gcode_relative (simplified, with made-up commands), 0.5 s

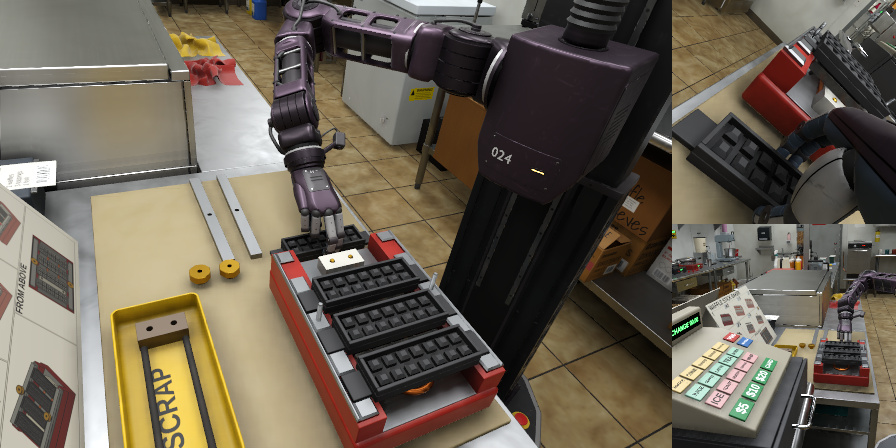R 368 -170 24, 5 13 -99, 34 93 14, 38, tips 12 15 104, 20 66 105, 5 66 105, -8 34 53, -18 33 48. Base. Camera 797 207 484, -62 -51 -60, -70 71 11

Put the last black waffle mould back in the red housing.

G91 G1 X0.3 Y-0.2 Z19.3 A0.0 B0.0 C0.0 S23.4
M100 (thumb) 0.4 1.0 -1.0
M100 (ring) 0.1 -0.1 -2.5
M100 (little) 0.2 0.1 -3.5
